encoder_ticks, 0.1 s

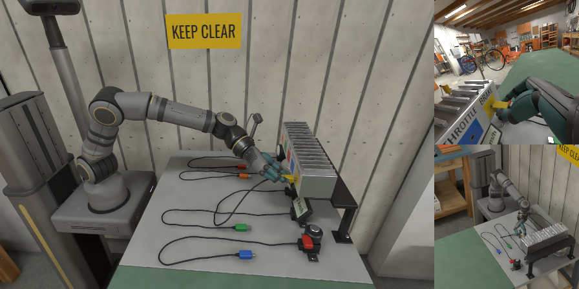R joints 27 25 33 88 93 -48 -17, 653 -124 166, 85 -4 -52, -4 -100 0, 5, tips 12 27 104, 13 53 105, 6 38 53. Torso joints 454. Base. Camera 527 -606 536, -8 86 -50, 100 8 -2
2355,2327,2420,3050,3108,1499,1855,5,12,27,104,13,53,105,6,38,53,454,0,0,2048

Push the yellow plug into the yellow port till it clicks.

2354,2330,2421,3046,3108,1498,1853,0,18,57,89,19,24,90,5,37,54,454,0,0,2048
